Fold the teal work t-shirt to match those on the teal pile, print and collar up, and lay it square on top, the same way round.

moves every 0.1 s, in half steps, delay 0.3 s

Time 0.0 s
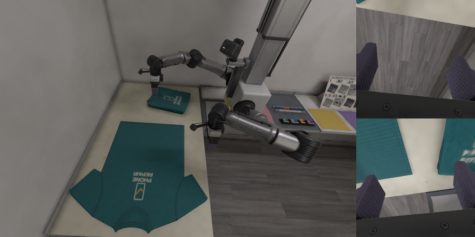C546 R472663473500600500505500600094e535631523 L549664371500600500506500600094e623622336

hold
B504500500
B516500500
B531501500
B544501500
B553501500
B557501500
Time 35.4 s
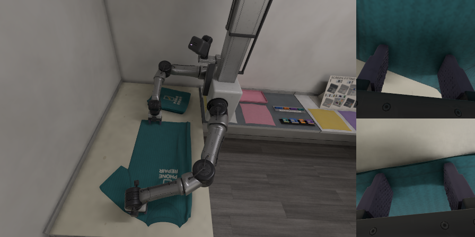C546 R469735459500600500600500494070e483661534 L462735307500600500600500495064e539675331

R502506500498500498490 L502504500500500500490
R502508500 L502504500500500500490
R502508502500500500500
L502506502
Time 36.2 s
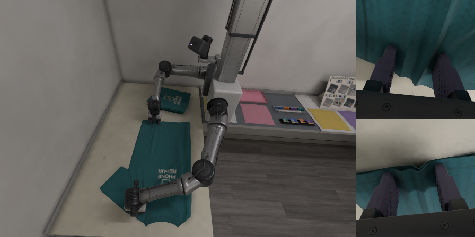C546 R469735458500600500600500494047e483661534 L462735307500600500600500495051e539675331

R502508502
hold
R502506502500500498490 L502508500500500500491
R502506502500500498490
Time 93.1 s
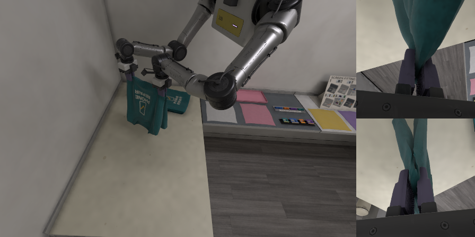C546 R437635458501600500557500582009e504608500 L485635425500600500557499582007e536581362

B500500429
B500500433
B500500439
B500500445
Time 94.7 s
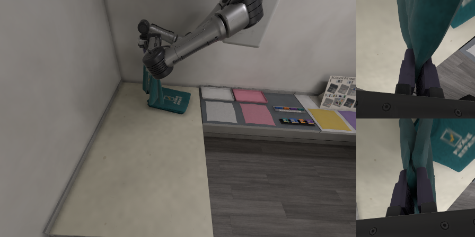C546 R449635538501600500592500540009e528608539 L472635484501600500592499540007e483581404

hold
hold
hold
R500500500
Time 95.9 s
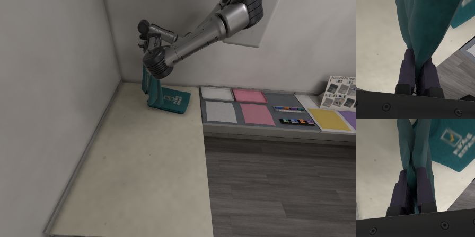C546 R449635538501600500592500540009e528608539 L472635484501600500592499540007e483581404

hold
hold
hold
hold
R498500504500502502500 L496500502500502502500
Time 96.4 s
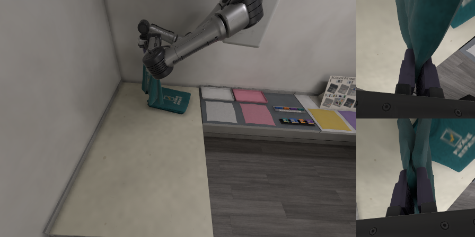C546 R449635538501600500592500540009e528608539 L472635484501600500592499540007e483581404

R498500508502506502500 L490500505500506502500
R495498514502508504500 L481498509500508504500
R491498520502510506500 L473496513498510504500
R490498530502516506500 L463498520498514506500
R488498535502518508500 L455498524498518506500
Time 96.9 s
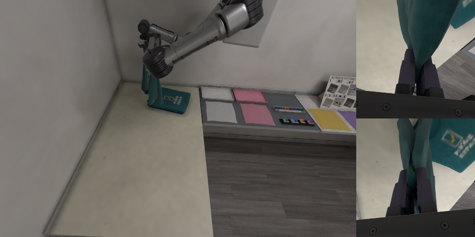C546 R448635539499600500593500538008e528608539 L471635485500600500593500538007e483581404

R486498537504520508500 L450498527498520506500
R486498539504522508500 L446496529500520508500
R486496537503522510500 L446496529500520508500
R488496537503520510500 L446496529498520508500
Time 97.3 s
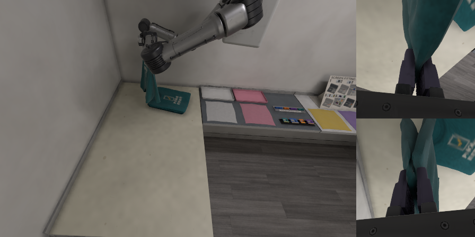C546 R446635546494600502596505527008e528608541 L462635489496600498596505527007e481579410

R488498537506520508500 L446498531499520510500
R488498535506522508500 L448498533499522510500
R486498533506522508500 L448496531500522508500
R486498535506522508500 L446496533502520508500
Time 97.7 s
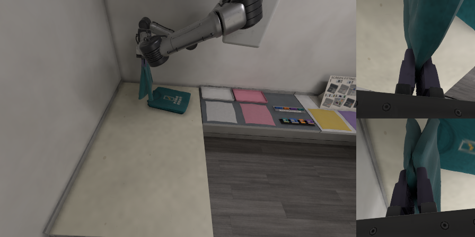C546 R443635554488599506599511512008e528607543 L450635496490599498599510512007e478576418

R486496533506522508500 L446496533502520508500
R488498531506522508500 L448496535502520508500
R488498529506520506500 L448498535502520508500
R488498527506520506500 L452498533502518508500
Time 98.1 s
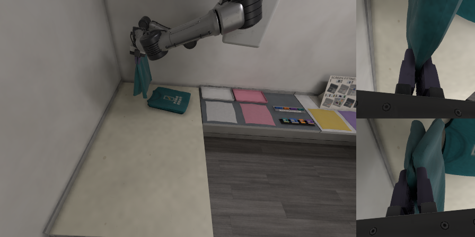C546 R440634562484598513598517496008e527606544 L438634503484599501599517496007e477573428

R491498524506518506500 L460496528502514508500
R493498518504512504500 L469496522502512506500
R495498510504508502500 L479500515500508504500
R496498506502506502500 L487500509500504502500
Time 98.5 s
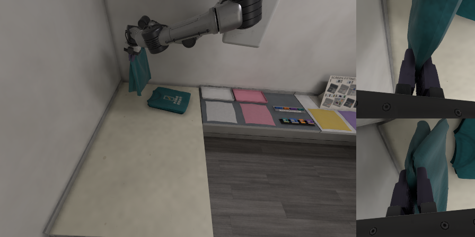C546 R438634568481596519596522482008e526605546 L427634510479598504596522482007e478571439

hold
hold
R500500500 L498500500
hold
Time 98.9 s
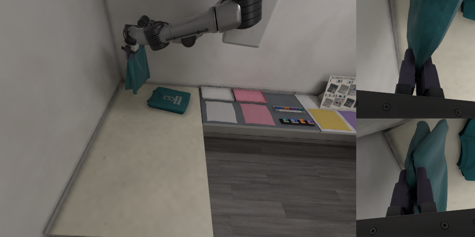C546 R437634570481596522594524477008e525604546 L423634513477597505594524477007e479570445

hold
hold
hold
hold
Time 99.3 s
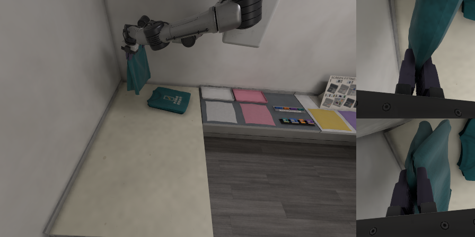C546 R437634570481596522594524477008e525604546 L423634513477597506594524478007e479570446

hold
hold
hold
hold
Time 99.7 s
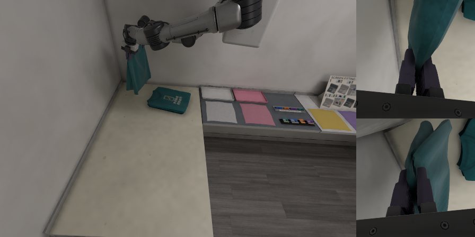C546 R437634570481596522594524477008e525604546 L423634513477597506594524478007e479570446

hold
hold
hold
hold
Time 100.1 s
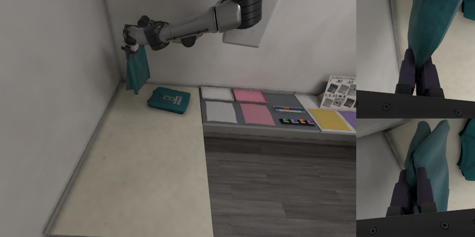C546 R437634570481596522594524477008e525604546 L423634513477597506594524478007e479570446

hold
hold
hold
hold
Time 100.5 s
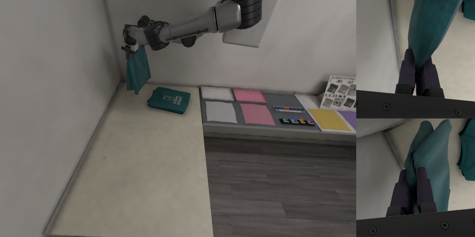C546 R437634570481596522594524477008e525604546 L423634513477597506594524478007e479570445

hold
hold
hold
hold
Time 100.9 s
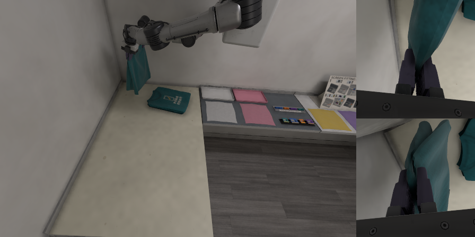C546 R437634570481596522594524477008e525604546 L423634513477597506594524478007e479570445

R500502500 L502502500500502502500
R502508502 L502506502
R504516502500502502500 L502516500502502502500
R504524500 L504524500e502506500
R506532498500500504500 L506532498500500504500
R508536498500500506500 L508536500502500506500
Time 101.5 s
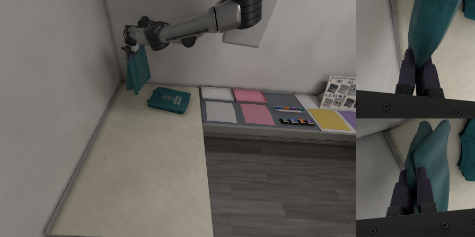C546 R437635570481596522594524477008e525604546 L423635514476597506594525477007e479570445

R514542499500500506500 L514544501502500504500
R518548497500500506500 L518548497502500504500
R526548497500500508500 L526546497502500506500
R534546496498500508500 L532546494502500506500
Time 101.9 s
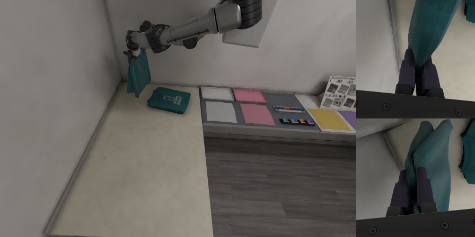C546 R439642570478595522593527477008e528607546 L425642514473596507593528477007e480573445

R542544492498498506500e552532499 L540544492502500506500
R544540492498498506500e556532499 L545542490502500506500
R548538493498500506500 L546538493502500506500
R547536491498500506500 L547536491
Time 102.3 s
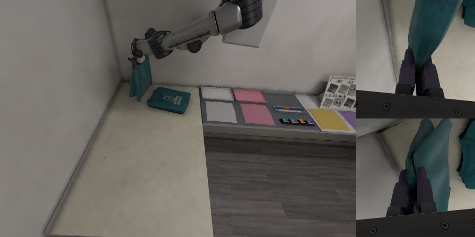C546 R445653569473594521592532477008e536613544 L431653512469595508592532477007e483579443

R549536491498498506500 L549534491502500504500
R549534491498498506500 L549532489502500504500
R551532491498500506500 L551532491500500504500e509518480
R551530489498500506500 L551532491500500504500e511518485
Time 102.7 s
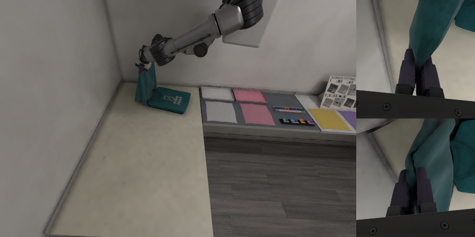C546 R455661567469593519591535478008e549620543 L442661511466594509591535478007e485585438

R551532489498498504500 L549532489502502504500
R551534491498498504500 L551532489502500504500
R549532491498500506500 L549532489500500504500
R549532491498500506500 L549534489500500504500
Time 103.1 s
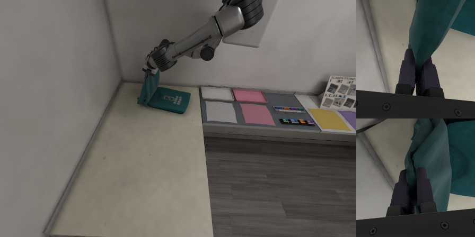C546 R467668565465592517590538478008e561624540 L453668508463592509590538478007e488590433

R547534487498500504500e552508497 L547534489502500504500
R545532488498498504500e550506499 L545532490502500504500
R538528492e542504494 L538528492
R532524492500500504500e534502492 L532524492500500502500
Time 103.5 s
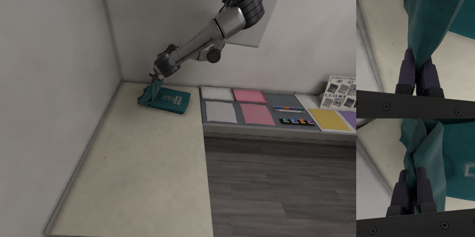C546 R478676563462591515589541478008e573627538 L464676506460591510588541478007e492595430

R524518493500500504500 L524520493500500502500
R520514493 L520514495500500502500
R514510497500500502500 L514510497
R508506498 L508506496
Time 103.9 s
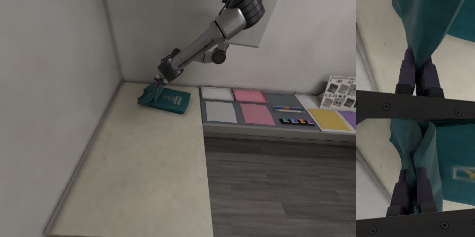C546 R486682561459590514588543479008e583628537 L472682504458590510588543478007e496600428

hold
R500500500
hold
hold
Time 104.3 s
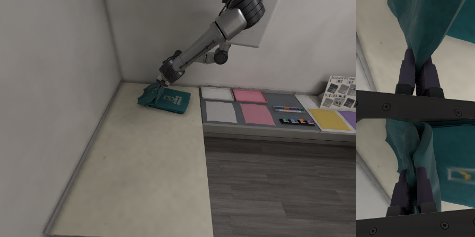C546 R488684560459590514587544479008e586628536 L475684503458590510587543478007e498602427

L500500500502500502500
hold
hold
hold
hold
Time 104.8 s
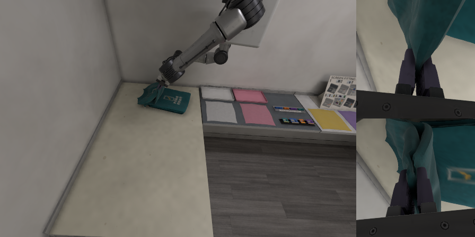C546 R489684560459590514587544479008e586628536 L474684503457590511587544479007e498602427

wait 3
R502502500 L502502500
R506506498498500502500 L506504500
R514512497 L514510499
R520514495500500502500 L520514497500500502500
R526520493500500504500 L526520493
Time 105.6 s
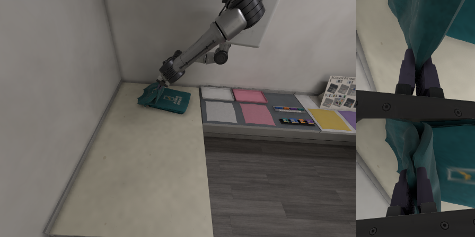C546 R489684560458590514587544479008e586628536 L475684503457590511587544479007e498602427

R530524492 L530524494502500502500
R539528490498500504500 L536528492502500504500e518514499
R541530490498498504500 L543532490
R545532490500498504500 L545532490500500504500
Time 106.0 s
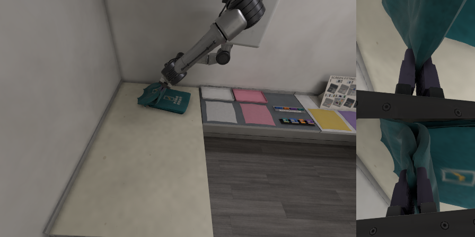C546 R494688559457589513587545479008e590628536 L480688502456589511587545479007e500604427

R545532490500500504500 L545532488
R545532488500500504500 L543532488502500502500
R543532488500500504500 L543532488502500504500
R543532488500500504500e532494502 L545532490
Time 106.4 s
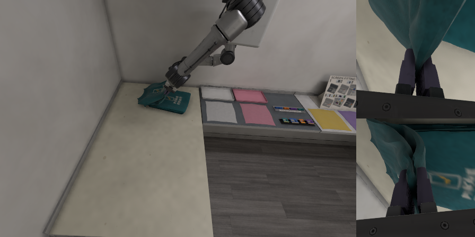C546 R503694556454588512586547479008e598627534 L489694500454588511585548479007e505608427

R545532488e532494502 L545532490500500504500
R545530490500500504500 L543532490
R543530488500500504500 L545532488502500502500
R545532490500500504500 L545530488502500504500
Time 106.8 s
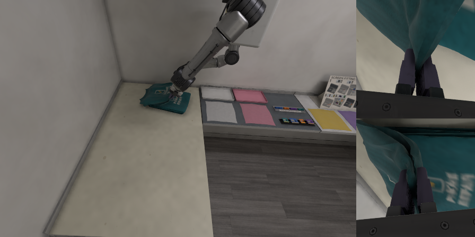C546 R512702554452587512585549479008e605626533 L498702498452587512584549479007e512613426

R545530490502500504500 L545530488
R547530491 L545530490500500504500e530514508
R545530488500500504500 L543530488502500504500e530512510
R541528490500500504500 L541528490
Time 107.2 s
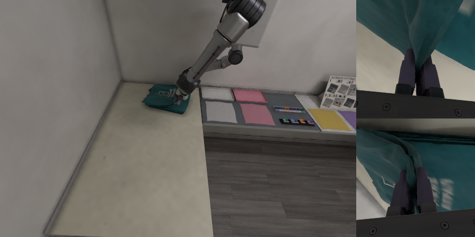C546 R522709552450586512583552479008e611624532 L508708495450586512583552480007e519617427

R537524490 L536524492500500502500
R529518492502500502500 L528518494
R522514495 L522514493500500502500
R514510497500500502500 L514510495
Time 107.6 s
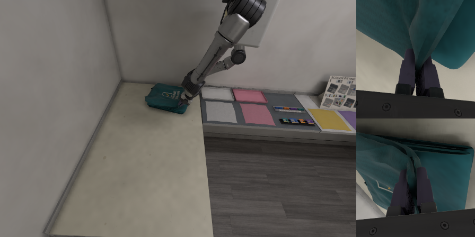C546 R531715549448584512582554480008e616623531 L517715493448584513582554480007e526620428

R508506498 L508506498
L504502500
hold
hold
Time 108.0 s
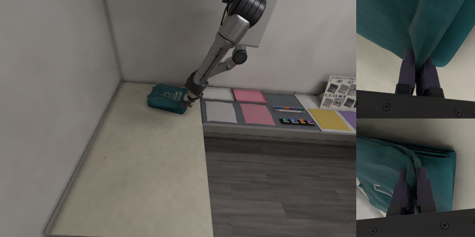C546 R536718548447584513581554480008e617622529 L521718492447584513581555480007e531622429

hold
R504500498500500502500 L504502498500500502500
R506502496502500504500 L508502496502500504500
R510506497502500506500 L510504495502500504500
R510508495502500506500 L508506492500500506500
R508506496502500504500 L508508496500500506500
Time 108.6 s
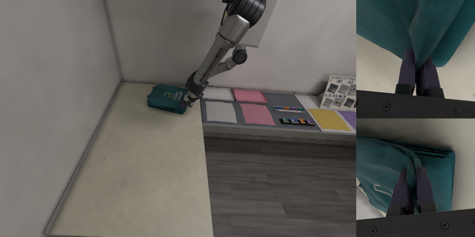C546 R536718548447584513581555480008e618622529 L522718492446583513581555480007e532622429

R506504496502500504527 L508506496502500504528
L504504496
R502502498
hold
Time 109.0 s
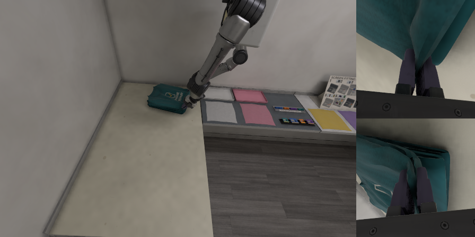C546 R538719547444581514579558481008e618622528 L524719491443581513579558481007e534623430

hold
hold
hold
hold
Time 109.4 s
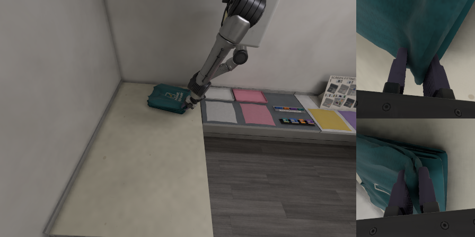C546 R538720547443581514579559481017e618622528 L524720490443581514578559481029e535623430

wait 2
R502498500 L502498500
R504496498 L504496498
R510494497 L510494497
R514490497 L514490497
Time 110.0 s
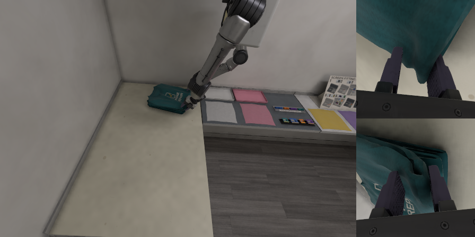C546 R538720547443581514578559481035e618622528 L524720490442581514578559481035e535623430

R520486495 L522486497
R524482495500500500515 L524484495500500500515
R528478494 L529480492
R530476494500500500540 L530476492500500500540
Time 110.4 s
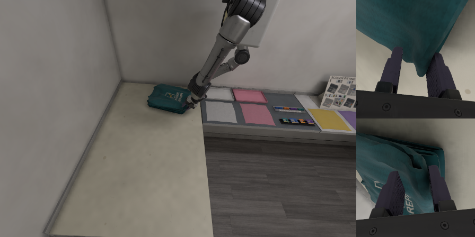C546 R541718547443581514578559481035e621621527 L527718490442581514578559481035e535623428

R529472492500500500540 L530472494500500500540e493500482
R524468493500500500540 L526468493500500500540e491498483
R516466495500500498540 L514466495500496498540
R508466496498500498535 L508466496500490494537
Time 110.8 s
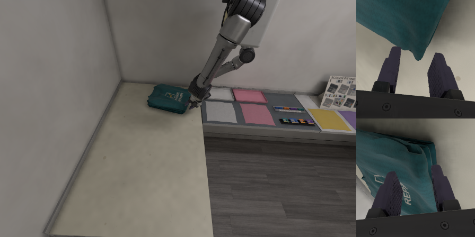C546 R547713545443581514578559481046e628617526 L533713488443581514578559481044e535624424

R504468498498500496500 L500466496501484490500
R500468500498500494500 L498464498499478486500
R500468500498500494500e516490507 L496464496499474484500
R498466502498500494500e516492509 L496464498501474484500
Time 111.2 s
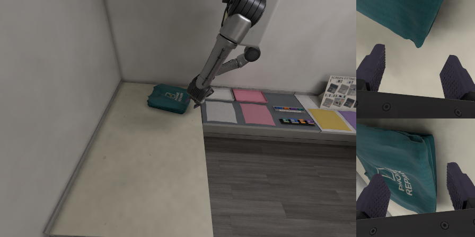C546 R550705544444582513579558480082e635613524 L537705487445583511581556485080e534623420

R498466500498500492500 L496464498501474484500
R498466498498500492500 L494462498499474482500
R498466500498500494500 L494462498499474482500
R498466502498500494500 L494460498501474484500e490496491
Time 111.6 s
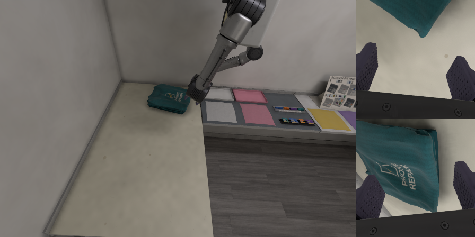C546 R550698544448585512582553480094e638611524 L536697486454589502589546501094e532622416

R498466500498500494500 L494460498501474486500
R498468500498500494500 L492460500503474486500
R498468500498500494500 L494458502505472484500
R498466500498500494500 L494456502507470486500
